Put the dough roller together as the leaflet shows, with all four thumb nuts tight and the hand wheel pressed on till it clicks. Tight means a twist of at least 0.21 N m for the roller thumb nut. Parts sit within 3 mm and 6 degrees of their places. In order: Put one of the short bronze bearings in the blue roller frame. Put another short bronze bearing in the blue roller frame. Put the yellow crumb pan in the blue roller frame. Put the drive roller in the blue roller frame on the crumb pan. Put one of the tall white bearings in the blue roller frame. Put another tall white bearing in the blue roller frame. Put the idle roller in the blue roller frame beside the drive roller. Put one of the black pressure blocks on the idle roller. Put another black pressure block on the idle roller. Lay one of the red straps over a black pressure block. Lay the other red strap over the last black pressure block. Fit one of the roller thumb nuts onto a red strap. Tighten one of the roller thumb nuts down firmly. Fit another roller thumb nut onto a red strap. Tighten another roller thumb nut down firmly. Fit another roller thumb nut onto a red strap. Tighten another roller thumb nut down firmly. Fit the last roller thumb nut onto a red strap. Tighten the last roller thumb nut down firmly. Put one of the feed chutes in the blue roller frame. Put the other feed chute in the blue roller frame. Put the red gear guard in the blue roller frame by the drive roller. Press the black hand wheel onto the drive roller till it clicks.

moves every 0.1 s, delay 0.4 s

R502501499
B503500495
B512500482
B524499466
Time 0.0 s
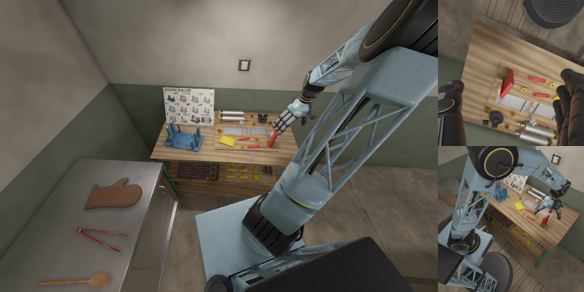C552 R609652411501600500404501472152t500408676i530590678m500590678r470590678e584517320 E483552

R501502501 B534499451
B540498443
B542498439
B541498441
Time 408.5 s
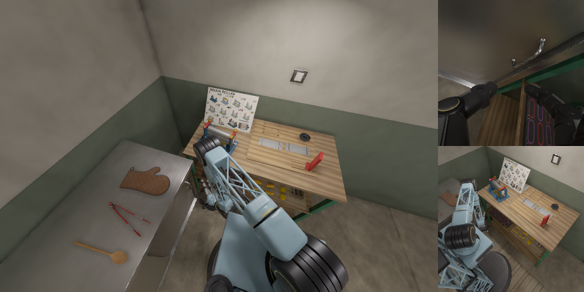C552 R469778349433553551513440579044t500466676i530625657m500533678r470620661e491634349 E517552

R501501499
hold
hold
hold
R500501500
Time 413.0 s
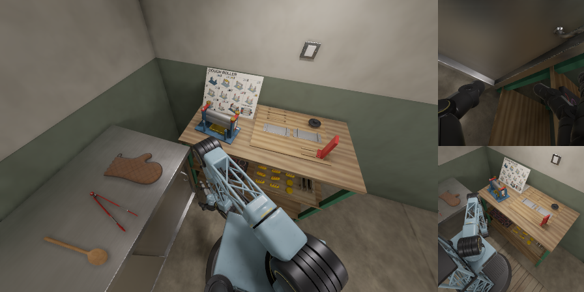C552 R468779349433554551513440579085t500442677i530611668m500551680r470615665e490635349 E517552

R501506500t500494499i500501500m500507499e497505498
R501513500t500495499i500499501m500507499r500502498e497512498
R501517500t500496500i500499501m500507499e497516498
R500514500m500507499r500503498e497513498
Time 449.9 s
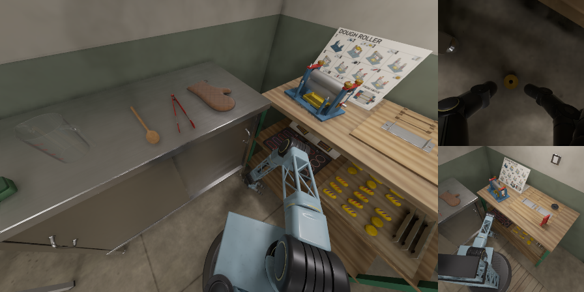C552 R575829391514597522586499449044t500465676i530624657m500532678r470625656e597651359 E517552

R500506500
R500506499
R500506499
R500505500
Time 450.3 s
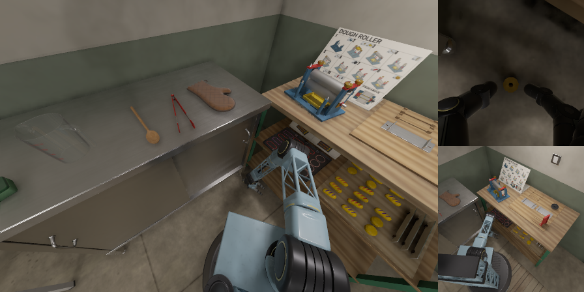C552 R576831392513597522586500449044t500465676i530624657m500532678r470625656e597653359 E517552

R500506500
R500506499
R500506499
R500500499
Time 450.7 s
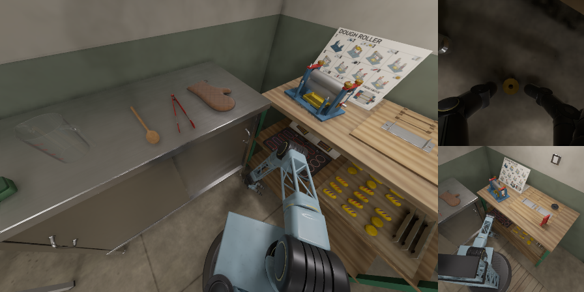C552 R576834392513597522586500449044t500465676i530624657m500532678r470625656e596656358 E517552

hold
hold
hold
hold
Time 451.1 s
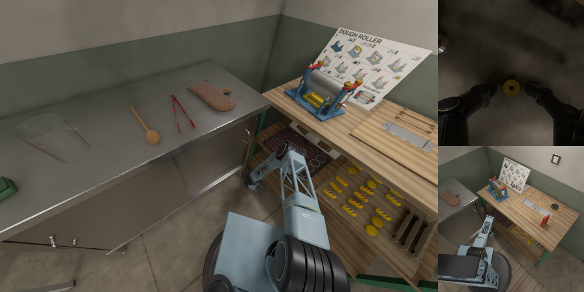C552 R575836392513597522586500449044t500466675i530624657m500533678r470625656e596658358 E517552

hold
Rt500505501m500497501
Rt500503502
Rt500505501
Rt500505501m500497500
Rt500505501m500496500
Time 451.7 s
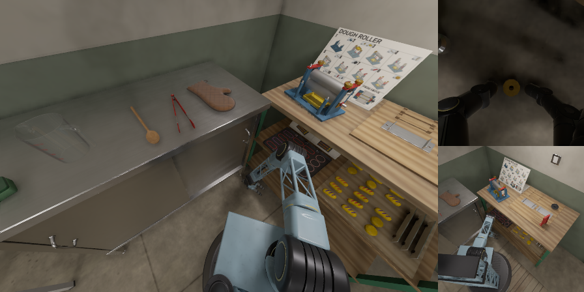C552 R575836392513597522586500449044t500465676i530624657m500533678r470625656e595657358 E517552

Rt500505501m500496500
Rt500506500m500496500
Rt500506500m500496500
Rm500496500
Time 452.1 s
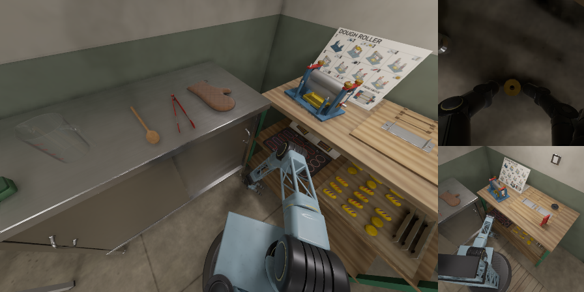C552 R575835392513597522586500449037t500468678i530624657m500529679r470625656e596657358 E517552

Rm500495499
Rm500495499
Rt500504499m500495499
Rm500495499
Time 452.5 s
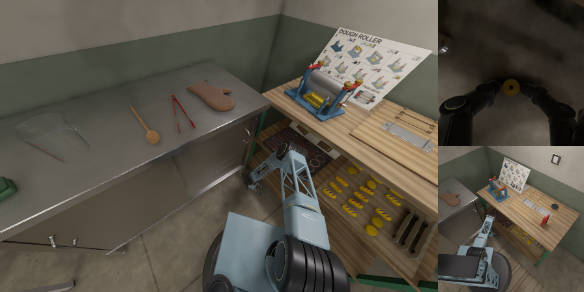C552 R575835392512597522586501449030t500471679i530624657m500525679r470625656e596657358 E517552

Rt500511497
hold
hold
Rt500508498m500494498
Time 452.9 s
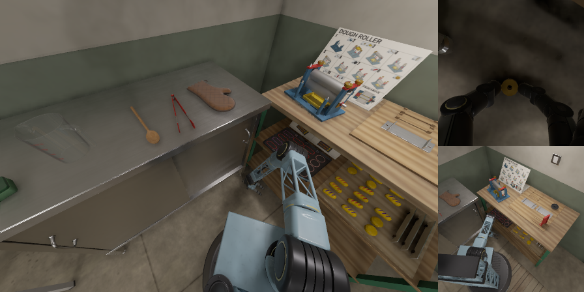C552 R575835392512597522586501449027t500471679i530624657m500522678r470625656e596657358 E517552

Rt500506498m500492498
hold
Rt500506499
hold
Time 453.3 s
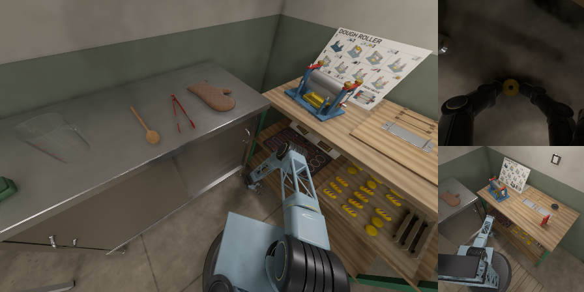C552 R575835392513597522586501449025t500474678i530624657m500523679r470625656e596657358 E517552

Rt500506499
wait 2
R501498498
R500494497t500505499
R498490497t500505499
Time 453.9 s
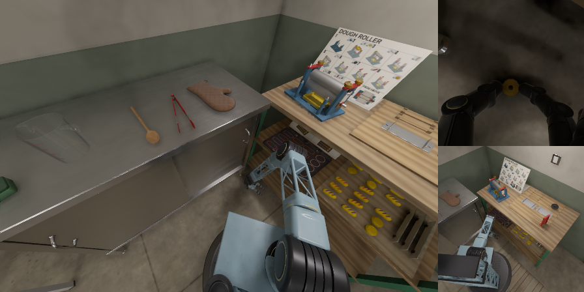C552 R575835392513597522586500449025t500474678i530624657m500523679r470625656e596657358 E517552

R497489497t500506498m501491497
R498490498500498499500
R498493497500495499500t500507498m501491497
R497494496500493499500m501491497
R496494495500491498500m501490497
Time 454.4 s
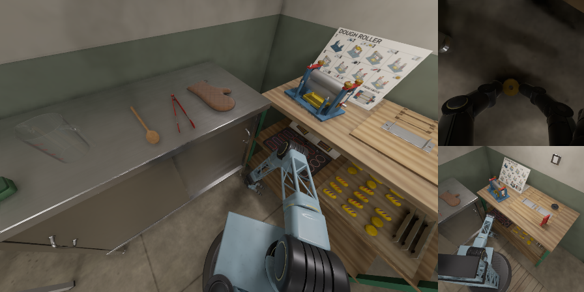C552 R575833391513597522586500449025t500474678i530624657m500523679r470625656e596655358 E517552

R493493494500488498500
R492493493499486497500
R491492491499485497500
R490491491500483497500
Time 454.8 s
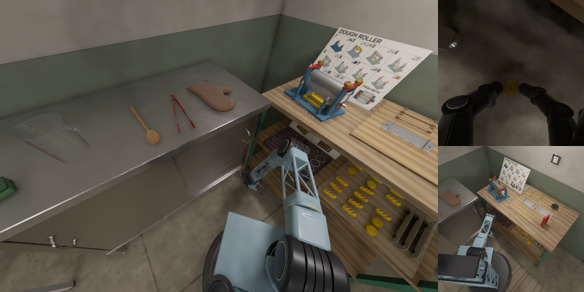C552 R574829390513597523589499454025t500475678i530624657m500523679r470625656e596651359 E517552

R491491489500482497500
R490491489499482496500
R489491489499482496500
R489491490500482497500
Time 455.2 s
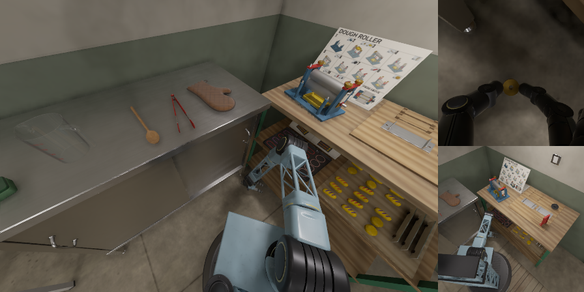C552 R570826388512596524596495473025t500475678i530624657m500523679r470625656e593647361 E517552

R490491489500482497500
R490491489499482497500
R490491489499482497500
R490491489500482496500
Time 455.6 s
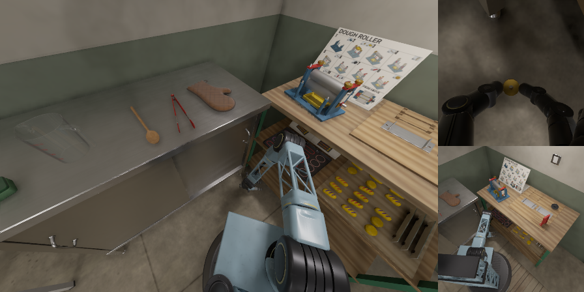C552 R566822384511596527599489500025t500475678i530624657m500523679r470625656e588643363 E517552

R490492489500483496500
R490492490499483497500
R492492491499484497500
R493493492500486497500
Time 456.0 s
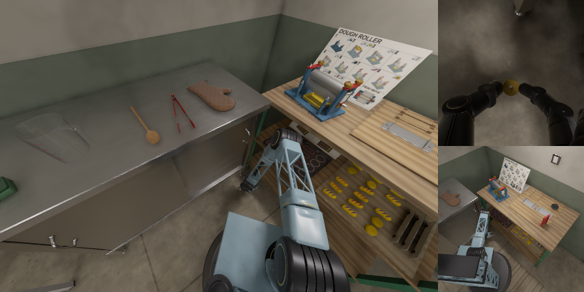C552 R561818379507596528595485527025t500475678i530624657m500523679r470625656e583638365 E517552

R493494492500488498500
R494495494500490498500
R496496496500492499500
R497498496499494499500
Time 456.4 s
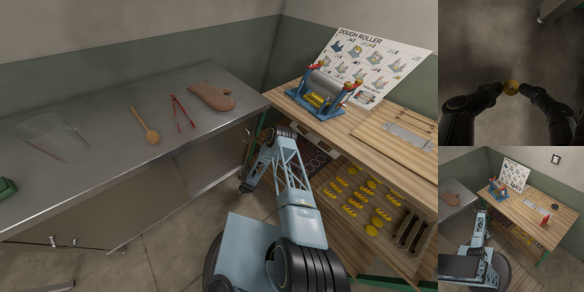C552 R557814375505595529584480550025t500475678i530624657m500523679r470625656e576634367 E517552

R499498497
R499499499500498500500
hold
hold
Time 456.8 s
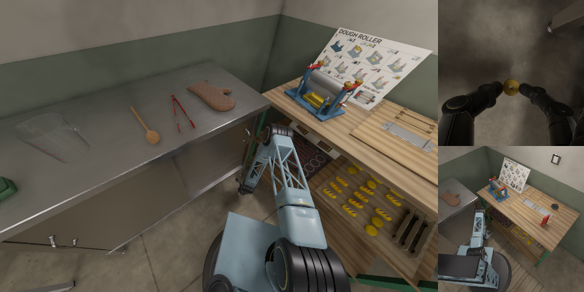C552 R554812373503595530575478563025t500475678i530624657m500523679r470625656e572632367 E517552

hold
R500499499
R500496499e488497501
R501492500e488493501
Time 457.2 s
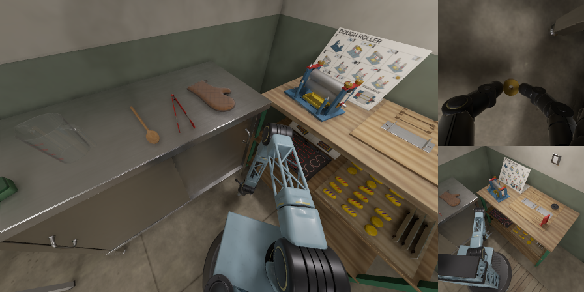C552 R554811372502596530572478566025t500475678i530624657m500523679r470625656e571631367 E517552

R500488500e489489501
R500486500e490487500
R500483500e491484500
R500480499e491481500
R500477499e491479500
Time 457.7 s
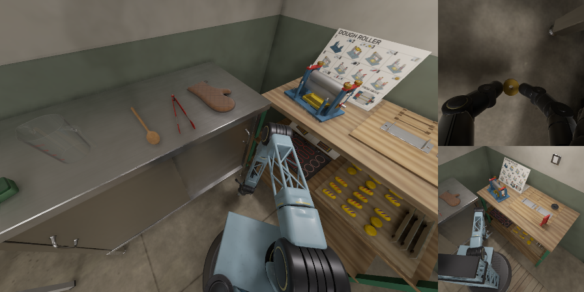C552 R554811372502595530572478566025t500475678i530624657m500523679r470625656e570631367 E517552

R500474500e491476500
R501472500e491473501
R500472499e491474500
R500475499e491476500
